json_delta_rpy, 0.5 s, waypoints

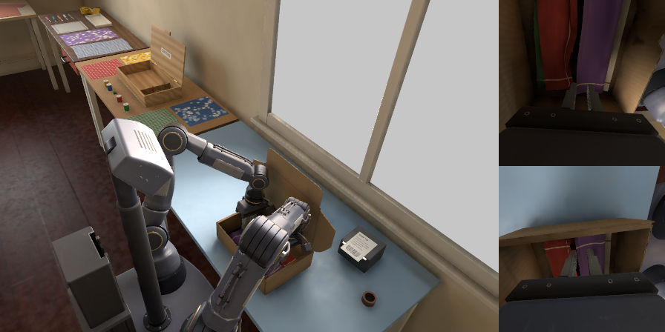R 387 -105 54, -17 0 -98, -98 0 17, 20. L 388 82 54, -17 0 -98, -98 0 17, 20. Base. Camera -166 -624 1070, 48 61 -63, 81 -59 3

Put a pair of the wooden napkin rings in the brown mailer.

{"right": {"position": {"x": -0.8, "y": -0.5, "z": 10.0}, "rotation": {"roll": -0.4, "pitch": -1.8, "yaw": 0.7}}, "left": {"position": {"x": 0.1, "y": 1.0, "z": 10.1}, "rotation": {"roll": -0.6, "pitch": -1.7, "yaw": 0.0}}, "base": {"forward": 0.0, "left": -0.1, "turn_left": 0.0}}
